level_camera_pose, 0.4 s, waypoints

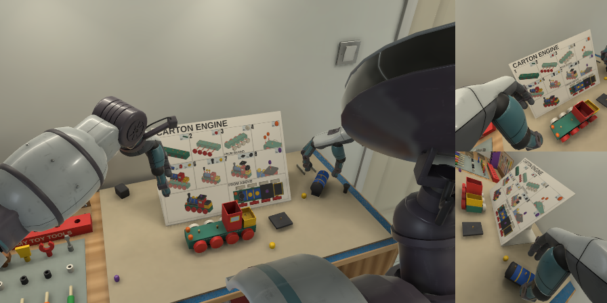R 330 724 973, 0 100 -1, -89 0 46, 68, tips 21 13 153, 34 102 155, 9 102 155. L -153 585 725, 28 96 -10, 21 -16 -96, 68, tips 21 -13 153, 34 -102 155, 9 -102 154. Base. Camera 822, 1 56 83, 100 -2 0
R582681493500600499411500546068t500500500i500500500m500500500 L462646431528596490521484404068t500500500i500500500m500500500 B500500500

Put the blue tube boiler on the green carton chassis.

R583686493499600499412500547062t500504500i500497500m500497500
